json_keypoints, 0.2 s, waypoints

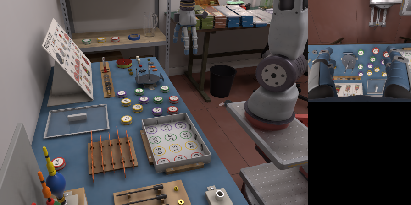R 527 -336 212, 0 0 -100, 0 100 0, 126, tips 18 -74 147, 18 74 147, -18 74 147, -18 -74 147. Camera 903 634 583, -20 -82 -54, -97 24 0
{"arm": {"points": [527.0, -336.3, 331.8, 527.1, -409.4, 211.8, 527.1, -263.3, 211.8], "thumb": [18.4, -73.8, 146.7], "index": [18.4, 73.6, 146.7], "middle": [-18.4, 73.6, 146.7], "ring": [-18.4, -73.6, 146.7]}}

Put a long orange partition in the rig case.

{"arm": {"points": [526.1, -336.1, 311.8, 526.1, -409.1, 191.8, 526.1, -263.0, 191.8]}}
